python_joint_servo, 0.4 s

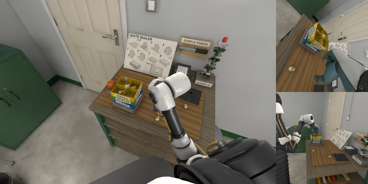R joints 4 13 138 7 -103 -23, 387 -294 203, 10 -37 -92, 92 38 -5, 39, tips 15 9 124, 15 84 126, 6 43 74, -10 40 66, -22 39 59. Torso joints 445. Base. Head -24 49. Camera 62 -36 694, 60 -26 -76, -41 -91 0
arm.servo_j([0.073, 0.232, 2.417, 0.122, -1.791, -0.402])
arm.gripper.move(0.039)
arm.move_thumb(0.015, 0.009, 0.124)
arm.move_index(0.015, 0.084, 0.126)
arm.move_middle(0.006, 0.043, 0.074)
arm.move_ring(-0.010, 0.040, 0.066)
arm.move_little(-0.022, 0.039, 0.059)
torso.move(0.445)
base.move(0.000, 0.000, 0.000)
head.move(-0.419, 0.854)

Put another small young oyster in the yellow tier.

arm.servo_j([-0.254, 0.281, 2.339, 0.183, -1.355, -0.473])
arm.move_thumb(0.015, 0.010, 0.124)
arm.move_middle(0.006, 0.043, 0.075)
arm.move_little(-0.021, 0.039, 0.059)
